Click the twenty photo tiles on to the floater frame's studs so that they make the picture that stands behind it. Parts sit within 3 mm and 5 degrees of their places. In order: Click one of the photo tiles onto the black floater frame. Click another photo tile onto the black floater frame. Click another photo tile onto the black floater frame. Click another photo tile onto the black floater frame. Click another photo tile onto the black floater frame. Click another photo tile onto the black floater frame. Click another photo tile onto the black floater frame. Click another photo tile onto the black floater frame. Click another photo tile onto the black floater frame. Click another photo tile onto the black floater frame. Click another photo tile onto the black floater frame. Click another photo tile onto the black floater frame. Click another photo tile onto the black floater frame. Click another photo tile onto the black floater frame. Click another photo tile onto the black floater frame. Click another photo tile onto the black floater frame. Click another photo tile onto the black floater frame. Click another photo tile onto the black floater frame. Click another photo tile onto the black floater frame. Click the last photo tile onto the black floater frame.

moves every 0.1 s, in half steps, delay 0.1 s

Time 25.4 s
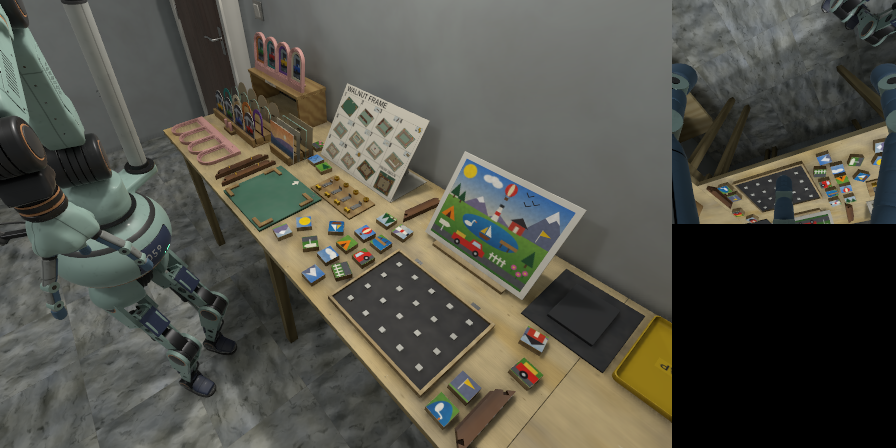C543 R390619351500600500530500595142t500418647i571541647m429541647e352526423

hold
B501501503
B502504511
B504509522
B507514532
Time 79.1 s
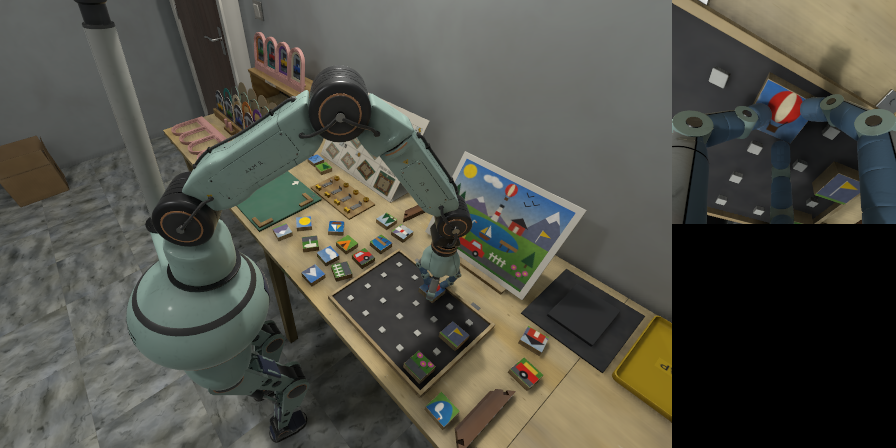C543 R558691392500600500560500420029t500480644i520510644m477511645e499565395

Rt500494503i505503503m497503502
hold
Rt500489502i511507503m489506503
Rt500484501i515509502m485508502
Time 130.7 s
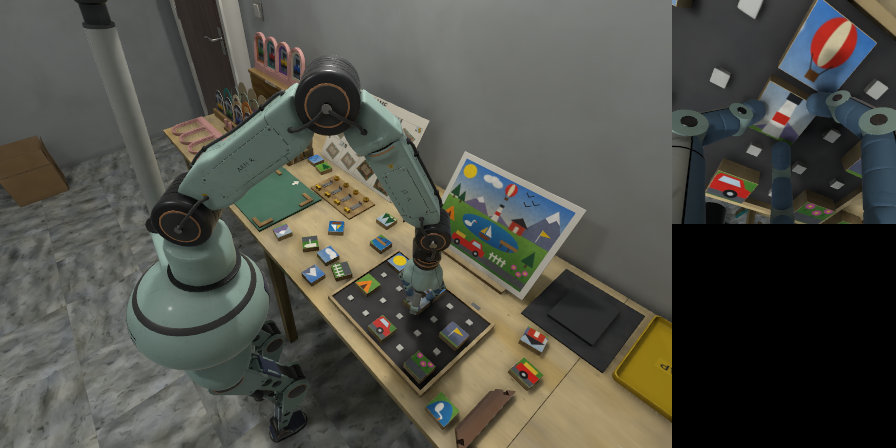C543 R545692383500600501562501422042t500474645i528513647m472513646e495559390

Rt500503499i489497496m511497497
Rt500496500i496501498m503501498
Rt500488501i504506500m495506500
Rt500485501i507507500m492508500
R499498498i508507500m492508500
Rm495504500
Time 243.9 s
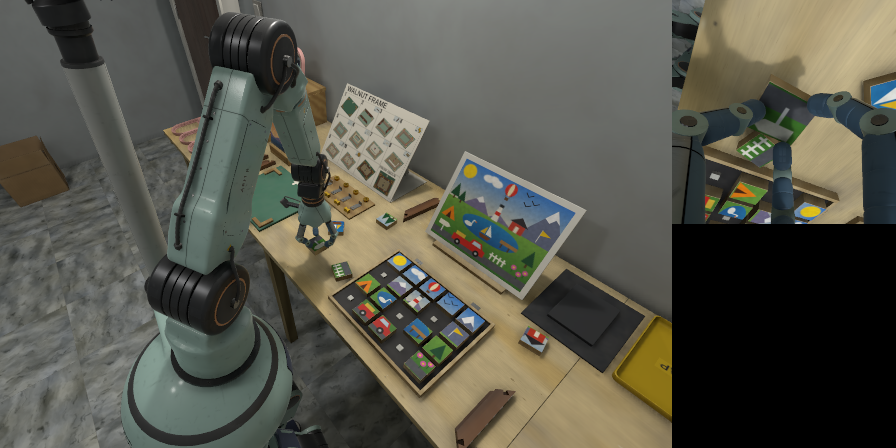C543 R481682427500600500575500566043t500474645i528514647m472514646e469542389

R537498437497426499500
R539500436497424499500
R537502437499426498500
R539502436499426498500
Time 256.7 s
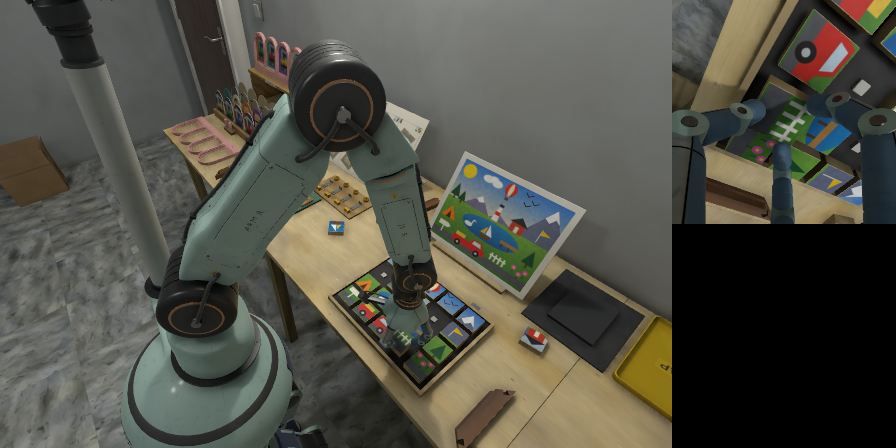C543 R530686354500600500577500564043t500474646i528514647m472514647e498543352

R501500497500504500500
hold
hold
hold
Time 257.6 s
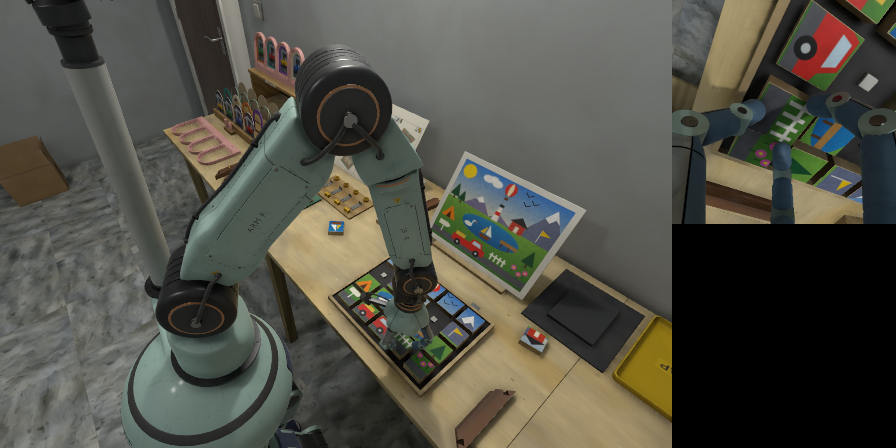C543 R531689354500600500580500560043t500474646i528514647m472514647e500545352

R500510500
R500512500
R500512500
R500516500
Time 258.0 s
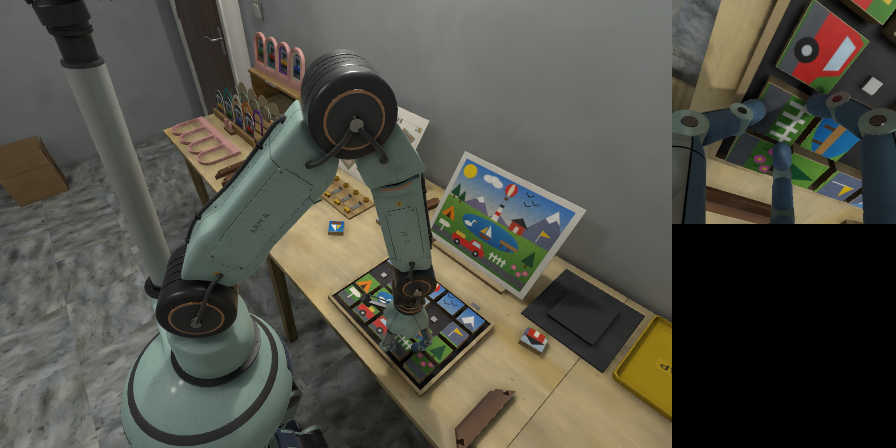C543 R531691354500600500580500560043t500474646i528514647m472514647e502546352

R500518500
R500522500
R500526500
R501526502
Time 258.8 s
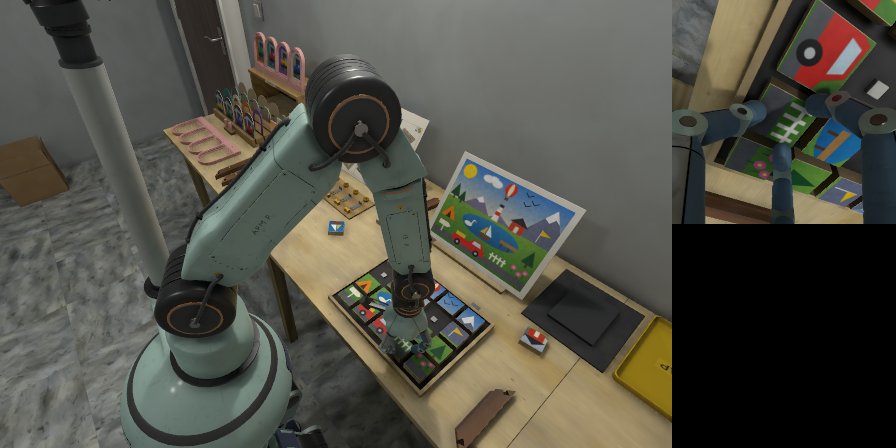C543 R530692354500600500580500560042t500475645i527513646m471514646e503548352

R501496502
R501496502
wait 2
R500496500t500504498i489498496m512496496
Rt500496500i497502498m505501498
Rt500488501i505507500m496506500
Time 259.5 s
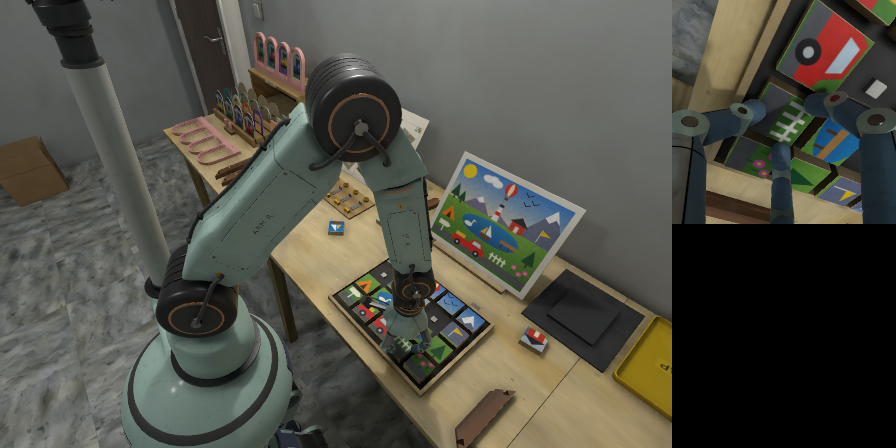C543 R531692354500600500580500560042t500474645i527512647m471513647e503547352

Rt500485501i508508500m493507500
Ri509508500m492508500
Ri506504500m495504500
R500500500m498501500
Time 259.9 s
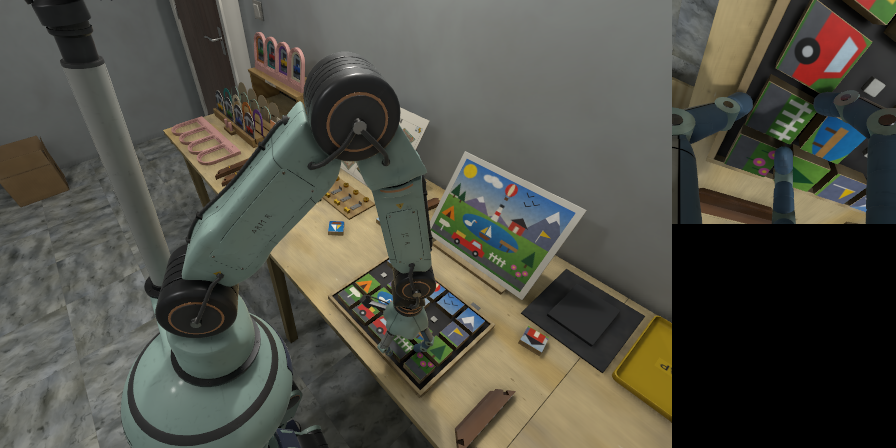C543 R531691354500600500580500560062t500461646i533519646m466519647e502547352

hold
R500498500
R500496500
R500488500
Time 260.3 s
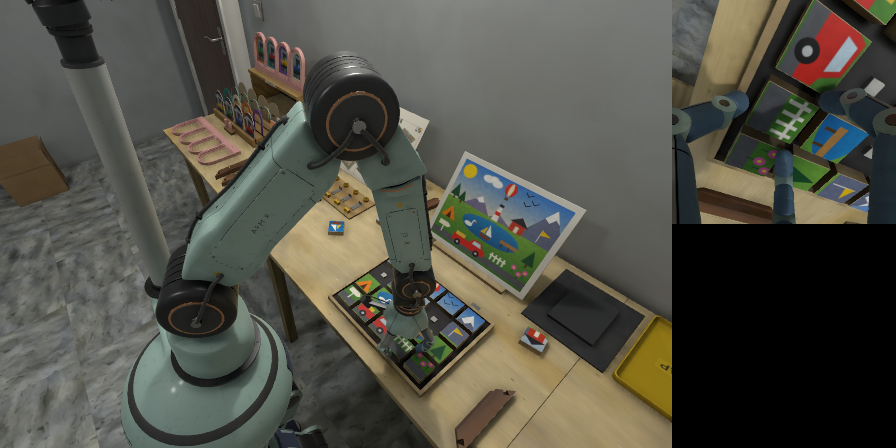C543 R531691354500600500580500560066t500459646i536521646m464520646e502547352

R500476500
R519472501500510500500
R554476503500526500500
R589482505500542500500
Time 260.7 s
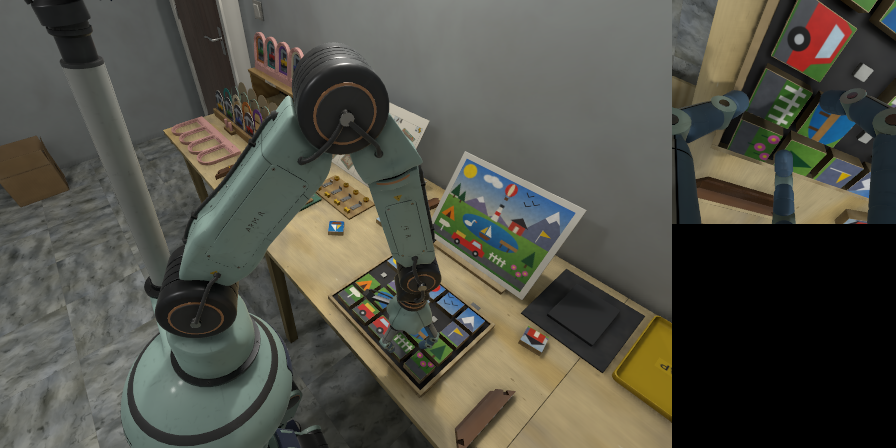C543 R534686354500600500583500556066t500459646i536521646m464520646e499544352

R612484506500554500500
R625488506500562500500
R625494506500560500500
R624496507502560499500
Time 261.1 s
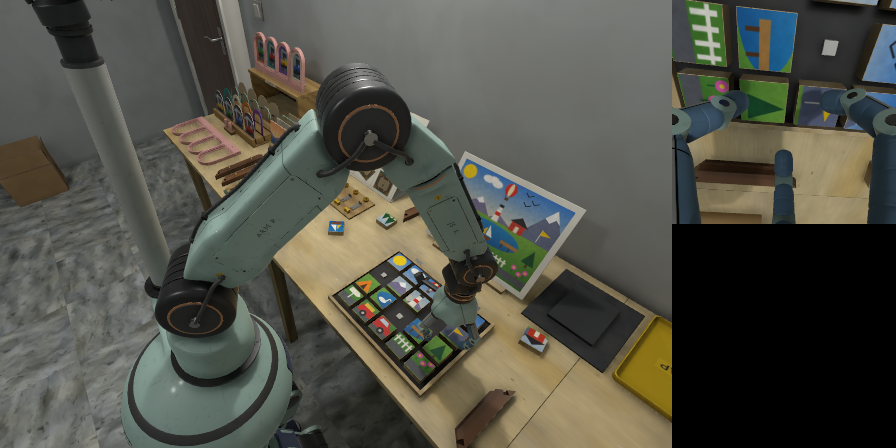C543 R559683355499600500598501517066t500459646i536521646m464520646e506550351

R625500506502562499500
R625504506501562497500
R626506508499562498500
R617510508499558498500
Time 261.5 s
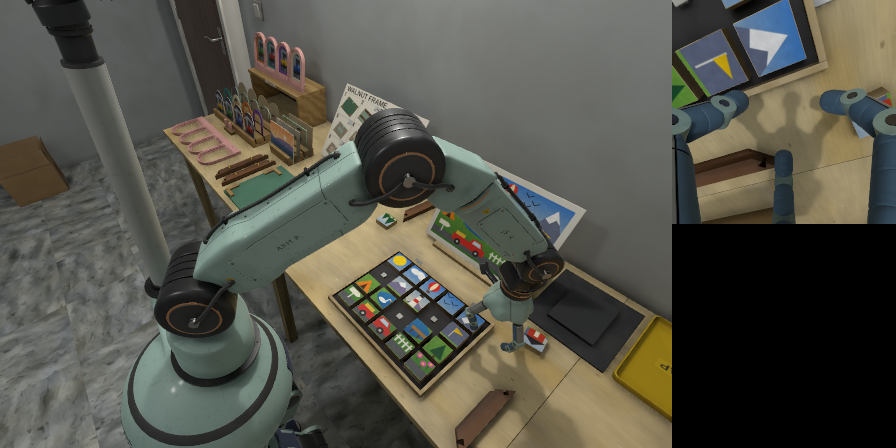C543 R586683356499600500596501471066t500459646i536521646m464520646e518564351

R603514506501550497500
R586514504501542497500
R563512503501530497500
R540508504501518497500
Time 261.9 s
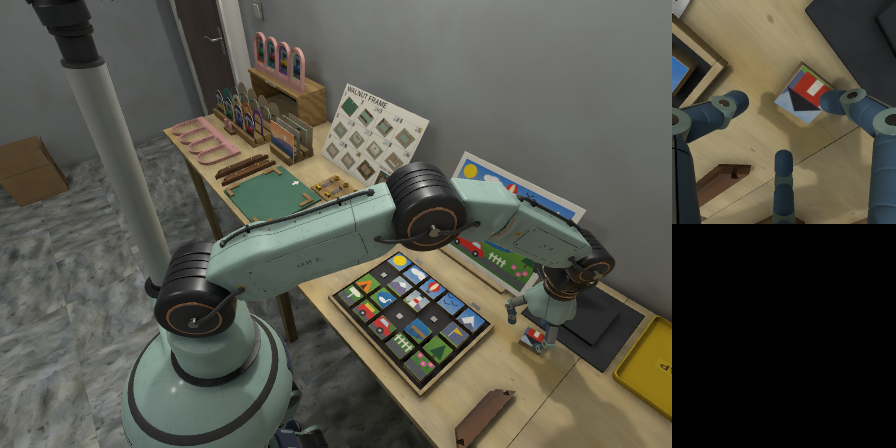C543 R607686357499600500579501439066t500459646i536521646m464520646e529585350

R522504502501510497500
R510502502
hold
hold
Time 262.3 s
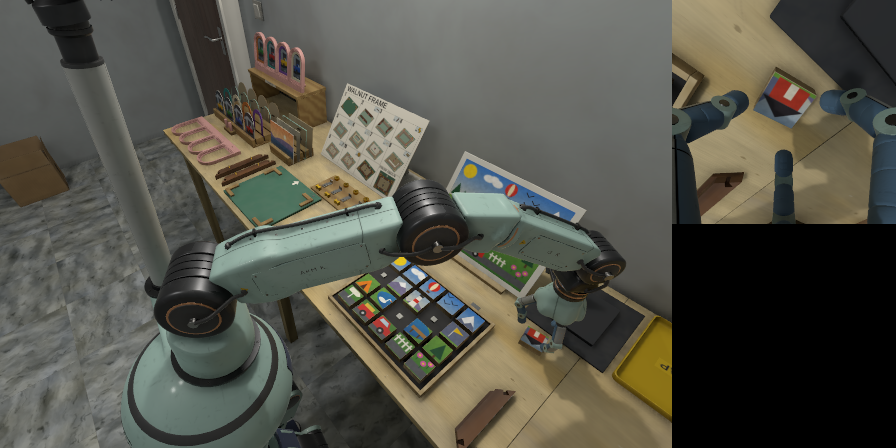C543 R611687357500600500575500434066t500459646i536521646m464520646e531593350

hold
R500516500500502500500
R500530500
R500534500500502500500
R500526500
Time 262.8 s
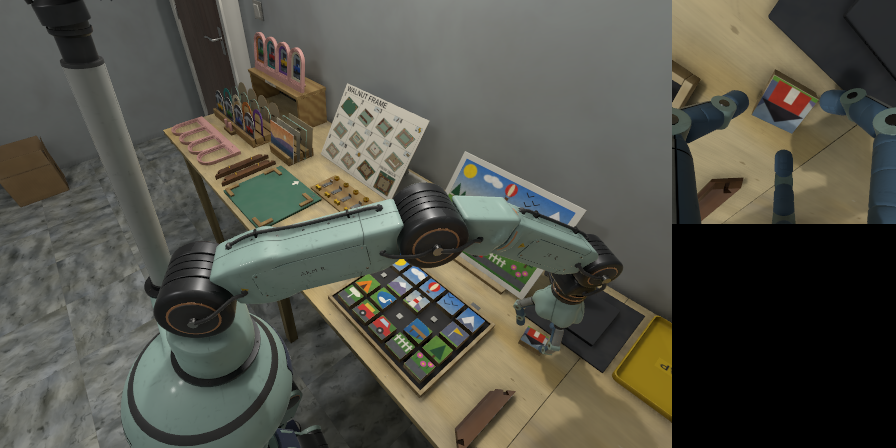C543 R611690357500600500574500433066t500459646i536521646m464520646e531595350

R498518501
R498512501
R500506500
hold
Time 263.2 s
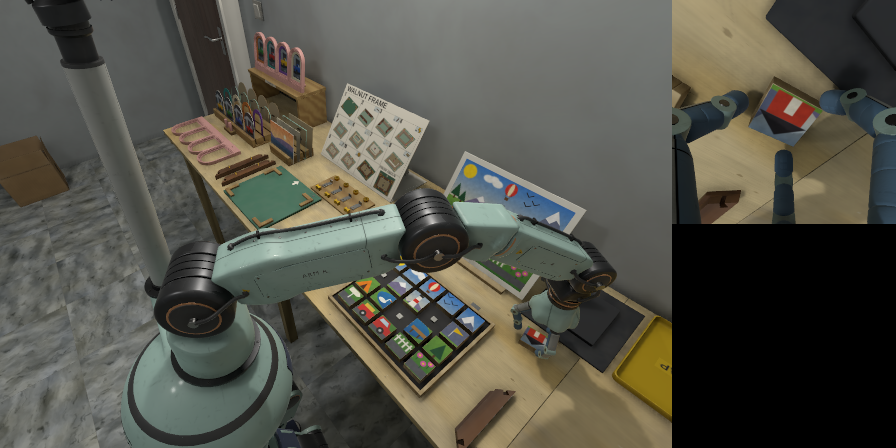C543 R611694357500600500574500433066t500459646i536521646m464520646e532597350

hold
Rt500505500i495497500m505497500
Rt500511500i490494500m510494500
Rt500511500m510494500
Rm506497500
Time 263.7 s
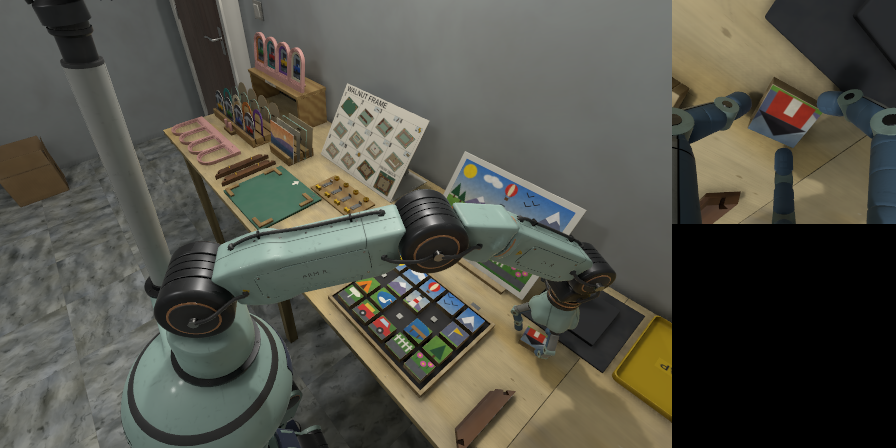C543 R611694357500600500574500433057t500464646i532519646m468518647e532597350

Ri495497499m505497499
Rt500505498i491495497m509495497
Rt500505498i490495496m510495496
Rt500505498i489495496m512495496
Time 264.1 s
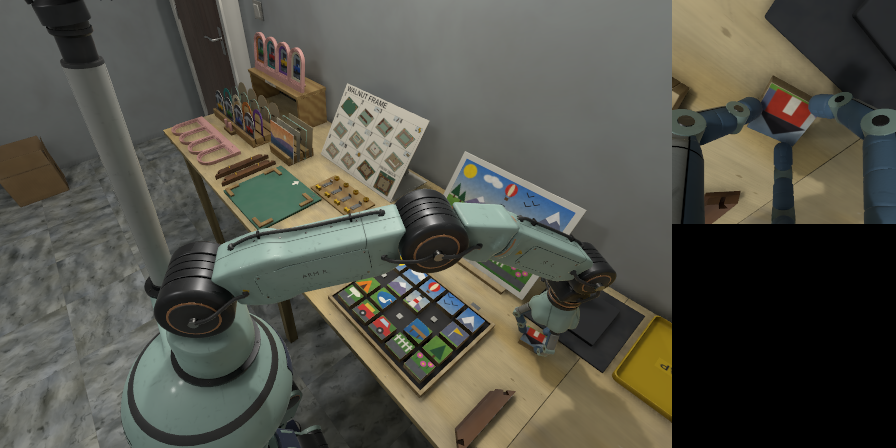C543 R611694357500600500574500433045t500471646i528515646m472514647e532597350

Rt500504499i488496496
R500500500
hold
R500498500
hold
R500498500
R500496500
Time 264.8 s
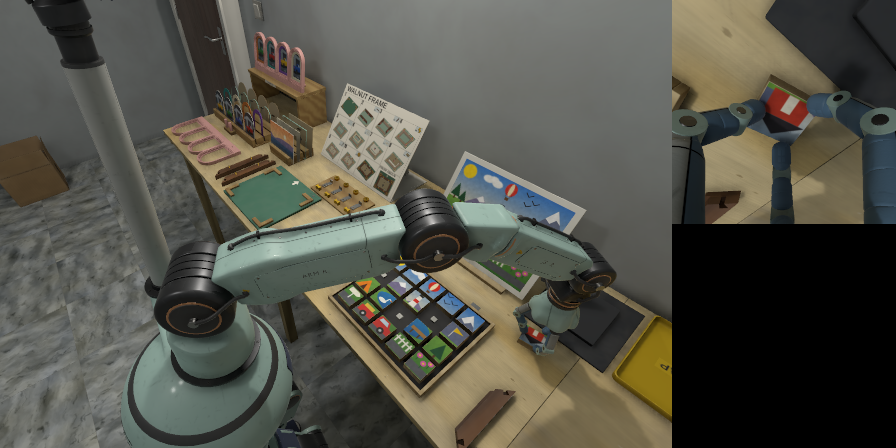C543 R611694357500600500574500433043t500474645i528514646m472513646e532597350

R500490500
R500482500
R500472500
R500468500
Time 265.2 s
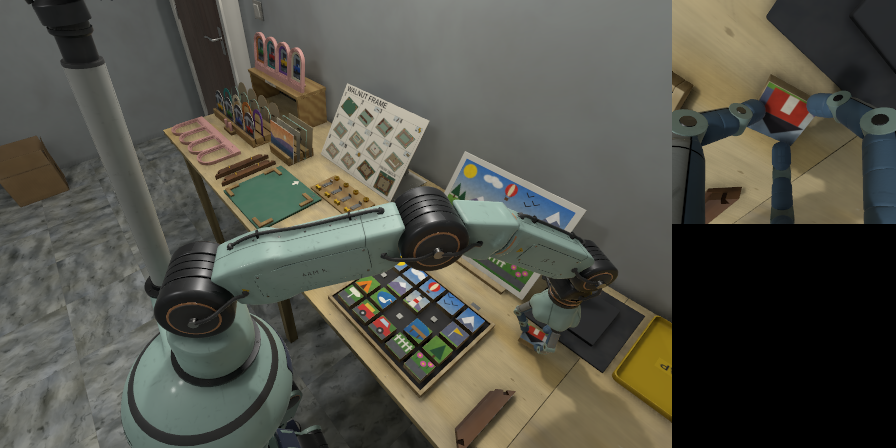C543 R611692357500600500574500433043t500474645i528514646m472513646e532596350

R500472500
R500480500
R500488500
R500494500
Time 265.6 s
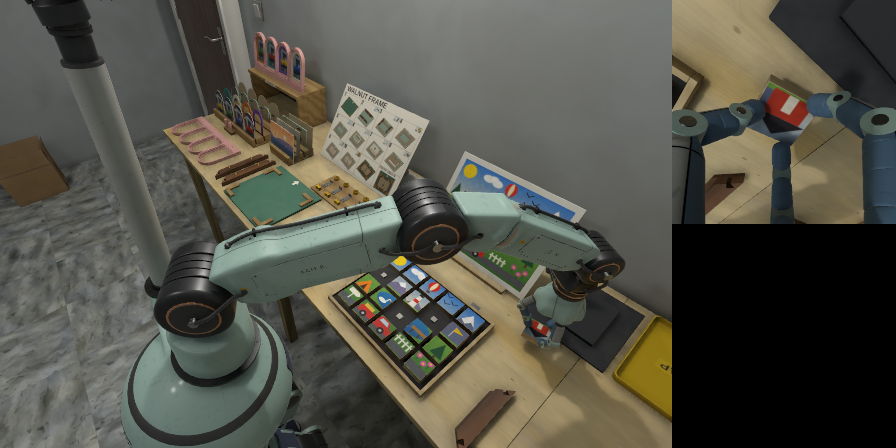C543 R611686357500600500574500433043t500474645i528514646m472513646e531592350

hold
hold
R492498502500488500500
R482494505500472500500
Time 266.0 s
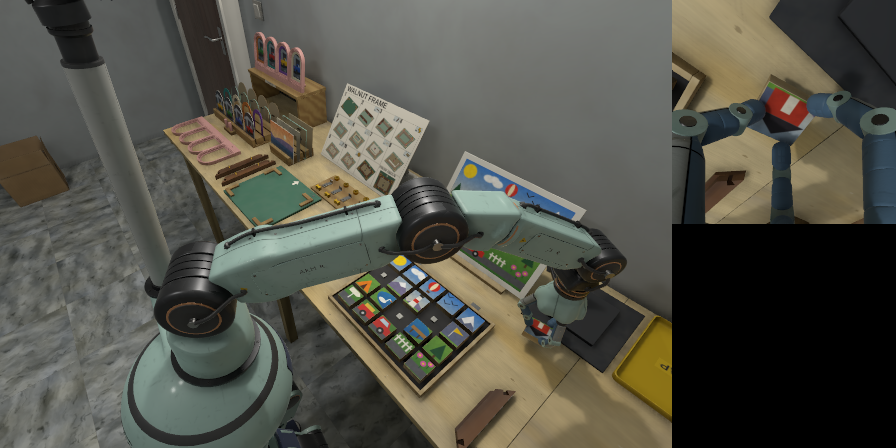C543 R611685357500600500574500433043t500474645i528514646m472513646e531592350

R472492508500458500500
R462492509500446500500
R454490511500434500500
R450490513500426500500
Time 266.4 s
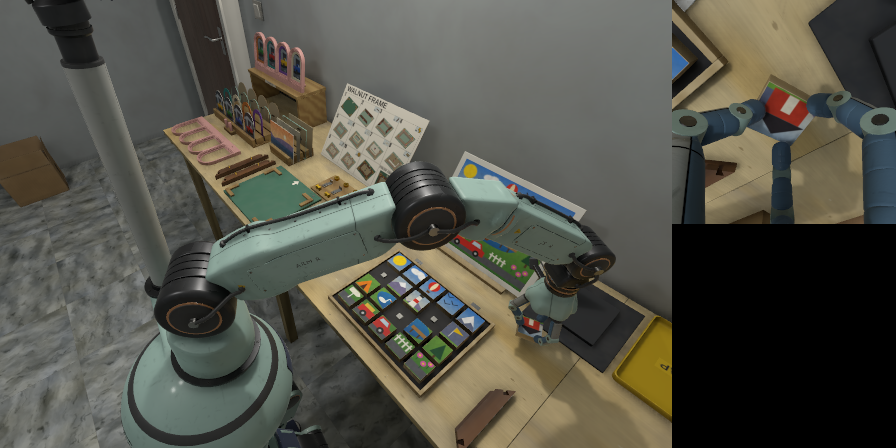C543 R605684359500600500591500458043t500474645i528514646m472513646e528583351

R450492513498426501500
R450494513498424501500
R450496513500424500500
R450496513500426500500
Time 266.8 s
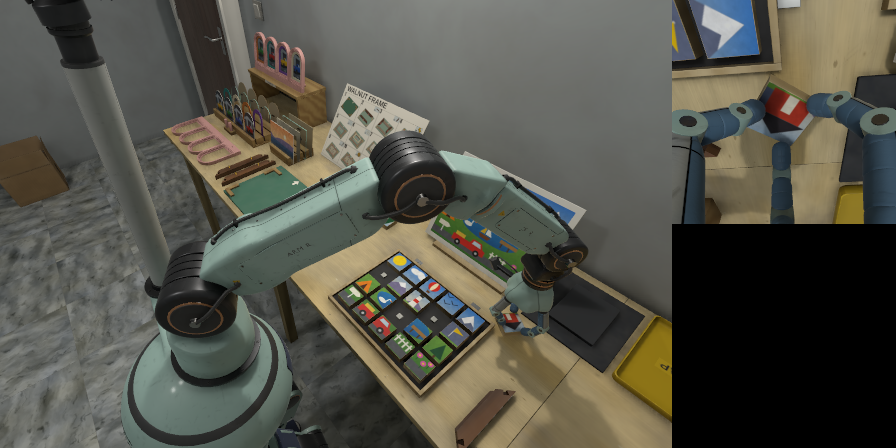C543 R595682361500600500599500513043t500474645i528514646m472513646e522572353

R450498513498426501500
R450500513498426501500
R448500514498426501500
R448500514500424500500
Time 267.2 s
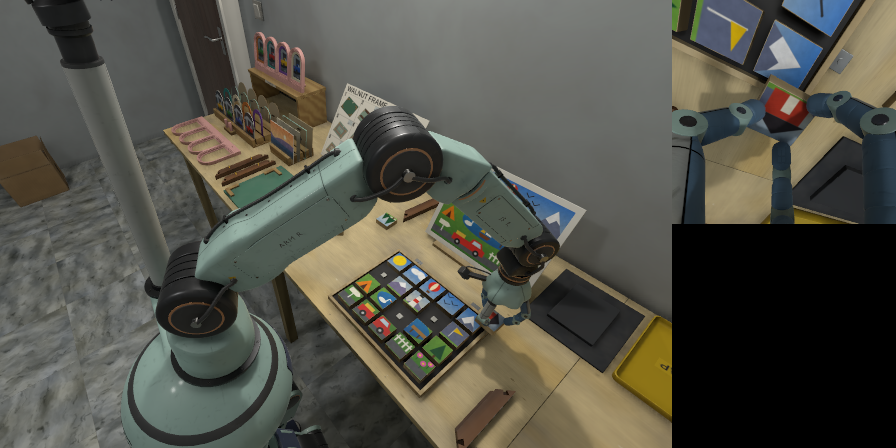C543 R584682364501600500577500564043t500474645i528514646m472513646e517564355

R450500513501424502500
R450502513499424503500
R450504513498424501500
R450506513500426500500
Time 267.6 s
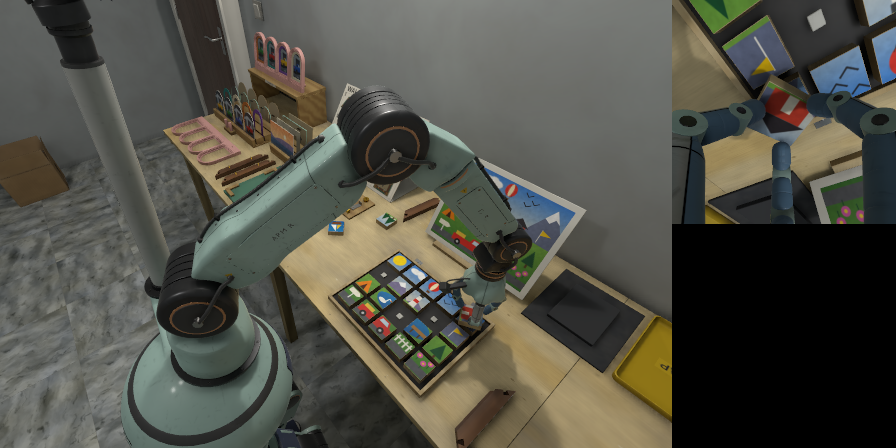C543 R572682367500600500530500595043t500474645i528514646m472513646e512558357

R450508513500426500500
R450512513498426501500
R455512513498432501500
R460512510500442500500
